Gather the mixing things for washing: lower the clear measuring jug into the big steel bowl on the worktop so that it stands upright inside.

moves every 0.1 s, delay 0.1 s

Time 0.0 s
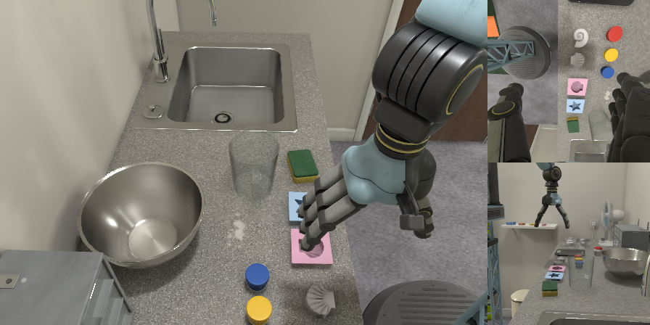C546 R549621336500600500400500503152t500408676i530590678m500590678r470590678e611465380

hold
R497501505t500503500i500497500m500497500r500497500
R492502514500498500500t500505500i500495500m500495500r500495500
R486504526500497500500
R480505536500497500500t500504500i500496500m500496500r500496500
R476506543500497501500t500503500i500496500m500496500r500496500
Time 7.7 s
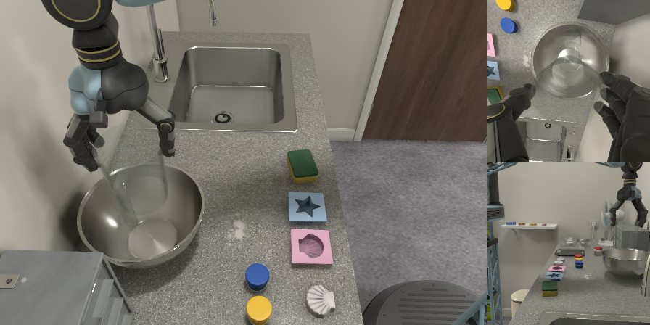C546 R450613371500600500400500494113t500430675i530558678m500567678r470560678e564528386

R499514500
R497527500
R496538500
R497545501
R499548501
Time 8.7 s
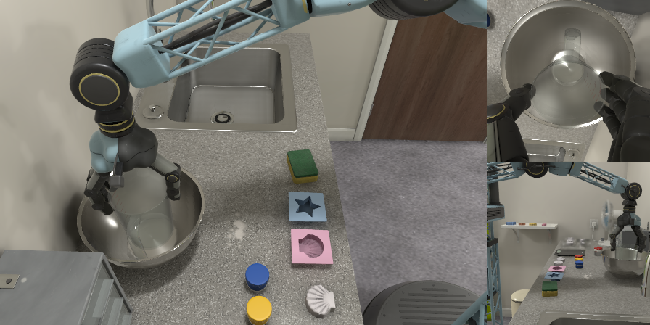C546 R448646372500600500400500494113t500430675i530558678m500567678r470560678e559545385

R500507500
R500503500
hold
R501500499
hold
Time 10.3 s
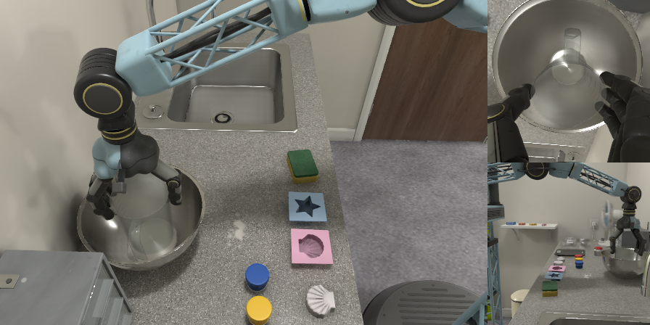C546 R448649372500600500400500494118t500428675i530561678m500569678r470563678e558547385

Rt500494500i500513500m500508500r500511500
Rt500497501m500504500
Rt500500501m500501500
Rm500498500
Rt500501500
hold
R501496500t500497500i500504500m500503500r500504500
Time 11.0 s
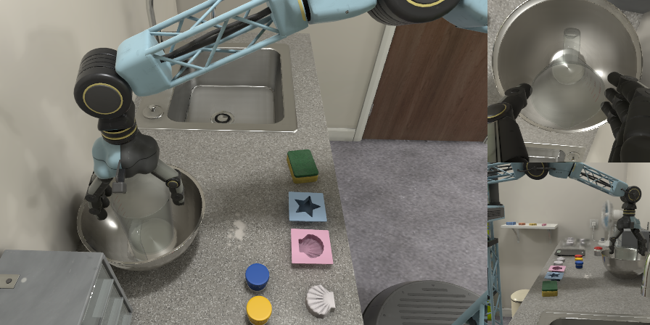C546 R448649372500600500400500494129t500423676i530574678m500575678r470574679e558547385

R501491500t500494500i500507500m500506500r500506500
R500480500m500505500
R500469500i500503500
R500458500
R501451500
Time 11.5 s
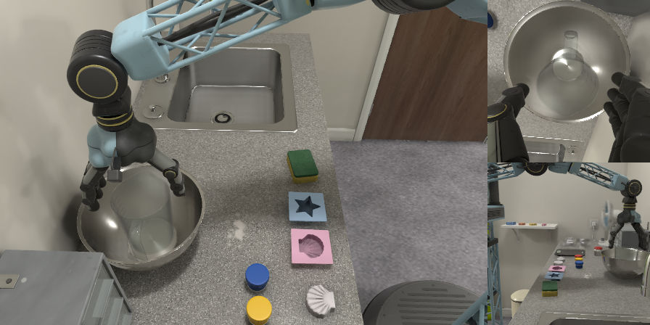C546 R448639372500600500400500494140t500418676i530581678m500581678r470580678e559543385

R501450500e506480502
R501454500
R501462501
R501472500
R501483499
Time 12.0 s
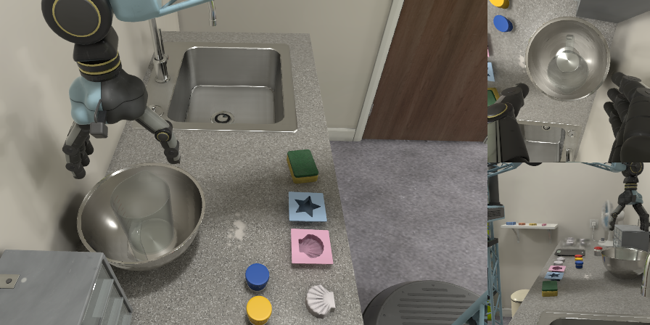C546 R448617372499600500400499494140t500417676i530581678m500581678r470580678e562532386

hold
R500498500
hold
hold
hold
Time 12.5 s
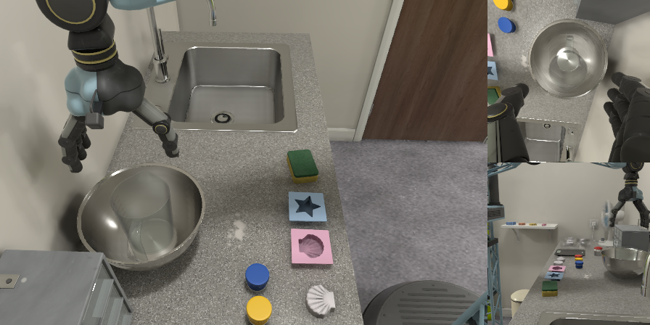C546 R448614371500600500400500494140t500417676i530581678m500581678r470580678e562531385

hold
hold
hold
hold
hold
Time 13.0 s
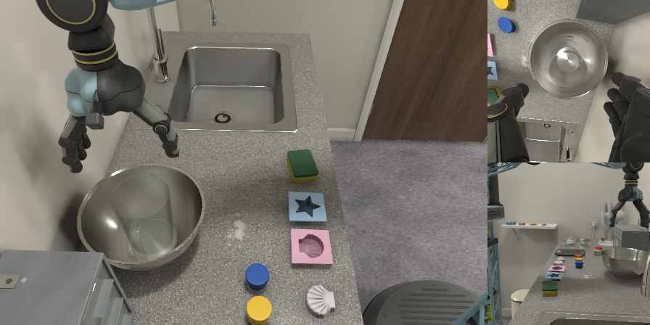C546 R448614371500600500400500494140t500417676i530581678m500581678r470580678e562531385

hold
hold
hold
hold
hold
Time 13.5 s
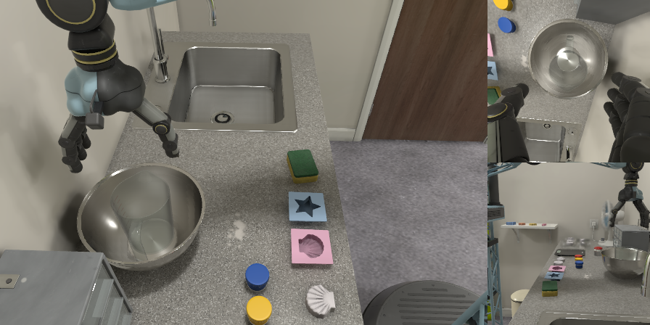C546 R448614371500600500400500494140t500417676i530581678m500581678r470580678e562531385

done
